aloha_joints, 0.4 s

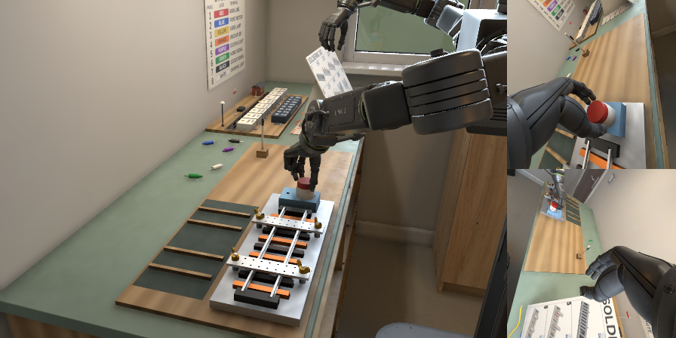R joints 124 81 -106 106 118 -74 -30, 448 -331 304, 0 0 -100, 57 82 0, 21, tips 12 22 104, 18 56 105, 3 56 105, -11 57 102, -23 58 91. L joints 103 68 -125 125 73 -32 13, 432 190 89, -1 0 -100, -64 77 0, 47, tips 13 -9 104, 20 -68 105, 6 -69 105, -8 -34 55, -18 -33 50. Torso joints 753. Base. Camera 283 1076 514, 27 -87 -41, -96 -29 0
[1.798, 1.182, -2.181, 2.177, 1.271, -0.555, 0.221, 0.58, 0.013, -0.009, 0.104, 0.020, -0.068, 0.105, 0.006, -0.069, 0.105, -0.008, -0.034, 0.055, -0.018, -0.033, 0.050, 2.169, 1.420, -1.850, 1.844, 2.063, -1.285, -0.526, 0.26, 0.012, 0.022, 0.104, 0.018, 0.056, 0.105, 0.003, 0.056, 0.105, -0.011, 0.057, 0.102, -0.023, 0.058, 0.091, 0.753, 0.000, 0.000, 0.000]

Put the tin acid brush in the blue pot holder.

[1.867, 1.081, -2.092, 2.169, 1.348, -0.645, 0.307, 0.46, 0.013, -0.016, 0.104, 0.020, -0.061, 0.105, 0.006, -0.063, 0.105, -0.008, -0.034, 0.055, -0.018, -0.033, 0.050, 2.168, 1.419, -1.850, 1.842, 2.064, -1.284, -0.528, 0.26, 0.012, 0.022, 0.104, 0.018, 0.055, 0.105, 0.003, 0.056, 0.105, -0.011, 0.056, 0.102, -0.023, 0.058, 0.091, 0.753, 0.000, 0.000, 0.000]
